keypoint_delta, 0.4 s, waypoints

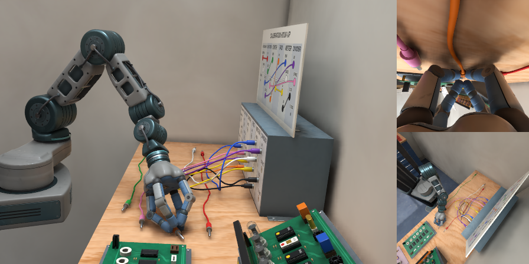R -28 422 821, 33 65 -68, 84 -53 -10, 12, tips 0 -19 156, 19 0 156, 0 12 153, -11 0 153. Base. Camera 447, 1 23 97, 100 -6 0

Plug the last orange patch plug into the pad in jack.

R500495500510494499490506502t500506498i489500495m500497498r503500498 B500500500
